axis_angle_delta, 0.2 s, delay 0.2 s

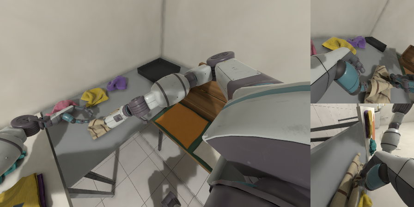R 629 -121 870, 77 -3 -64, 4 100 0, 0, tips 21 52 153, 32 67 156, 7 56 152. L 751 -16 860, -59 -60 -54, -71 70 -1, 30, tips 21 -32 153, 29 -83 155, 6 -83 154. Base. Head -45 48. Camera 186 -55 1407, 47 -47 -74, -71 -71 0

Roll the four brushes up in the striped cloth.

right position: 0.0 0.0 0.0; thumb: 0.5 3.5 -1.7; index: -0.4 -2.6 -1.2; middle: 0.0 -0.7 -0.4
left position: -0.5 -0.4 -0.6; rotation: -0.62 0.61 0.50 4.7; gripper: 3.0; thumb: 0.0 0.0 0.1; index: 0.0 0.1 -0.1; middle: 0.0 0.0 0.0
base: 0.0 0.0 0.0
